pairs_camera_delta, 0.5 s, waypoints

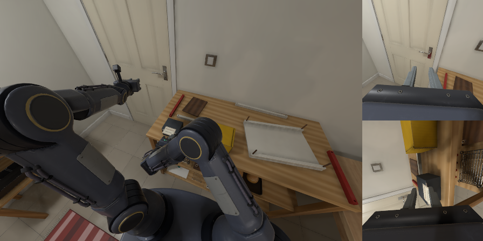R -54 110 715, 34 -36 87, -17 89 43, 30. L -258 -221 667, 1 -54 84, 100 1 -1, 30. Base. Head 14 48. Camera 1586, 0 -67 -75

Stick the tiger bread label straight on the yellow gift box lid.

R: position x=-24 y=+6 z=-1 rotation rx=-0.3 ry=-0.6 rz=-1.6 | L: position x=+0 y=+0 z=+0 | base forward=+0 left=+0 turn_left=+0.0
